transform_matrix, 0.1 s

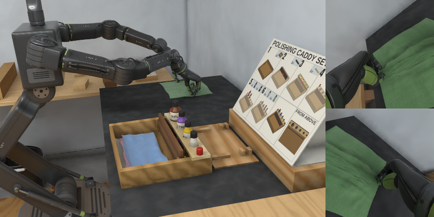R 689 -71 15, 0 6 -100, 100 0 0, 0, tips 16 46 123, 15 62 125, 6 44 71, -10 41 63, -21 40 56. L 694 149 14, 0 -5 -100, -100 -3 1, 5, tips 16 -32 123, 17 -59 123, 7 -44 64, -9 -41 57, -21 -40 52. Base. Camera 222 -1564 591, 19 90 -39, 97 -23 -5
right matrix: -0.003 1.000 -0.002 0.689 0.998 0.003 0.058 -0.071 0.058 -0.002 -0.998 0.015; gripper: 0.000; thumb: 0.016 0.046 0.123; index: 0.015 0.062 0.125; middle: 0.006 0.044 0.071; ring: -0.010 0.041 0.063; little: -0.021 0.040 0.056
left matrix: 0.030 -1.000 -0.005 0.694 -0.998 -0.030 -0.052 0.149 0.052 0.006 -0.999 0.014; gripper: 0.005; thumb: 0.016 -0.032 0.123; index: 0.017 -0.059 0.123; middle: 0.007 -0.044 0.064; ring: -0.009 -0.041 0.057; little: -0.021 -0.040 0.052
base: 0.000 0.000 0.000

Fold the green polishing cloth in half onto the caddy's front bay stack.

right matrix: -0.003 1.000 -0.010 0.687 0.998 0.004 0.057 -0.069 0.057 -0.010 -0.998 0.011; thumb: 0.016 0.054 0.120; index: 0.017 0.050 0.122; middle: 0.006 0.044 0.069; ring: -0.010 0.041 0.061; little: -0.020 0.040 0.055
left matrix: 0.031 -1.000 -0.005 0.694 -0.998 -0.031 -0.051 0.149 0.051 0.006 -0.999 0.011; gripper: 0.000; thumb: 0.016 -0.040 0.121; index: 0.017 -0.055 0.122; middle: 0.007 -0.045 0.062; ring: -0.010 -0.041 0.057
